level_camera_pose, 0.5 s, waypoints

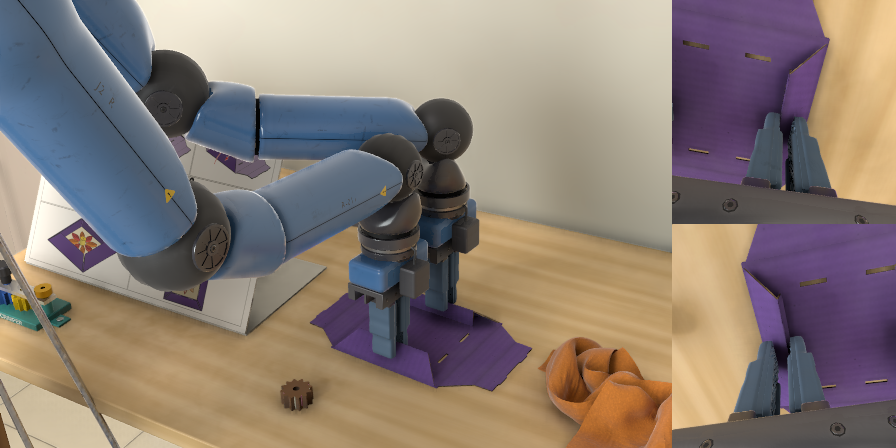R 17 685 980, -3 100 -5, 61 6 79, 14. L 86 683 1070, -2 100 -4, 60 5 80, 11. Base. Camera 710, -3 47 88, 100 7 0
R504671495497600495561506579014 L521671518498600496560505580011 B500500500

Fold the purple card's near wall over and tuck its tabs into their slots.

R504671495497600495561506579026 L521671518497600495561506579027
